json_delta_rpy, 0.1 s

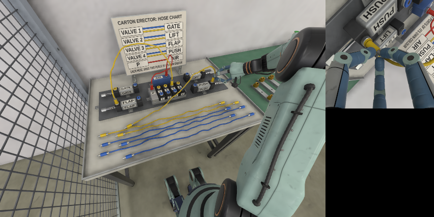R 516 -290 106, 62 44 -65, 56 32 76, 9, tips 0 -16 147, 10 4 145, -8 5 145. Base. Head -17 53. Camera 52 188 553, 58 -18 -80, -29 -96 0

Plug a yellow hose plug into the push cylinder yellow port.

{"arm": {"position": {"x": -3.6, "y": -2.7, "z": 2.3}, "grip": 0.13}}
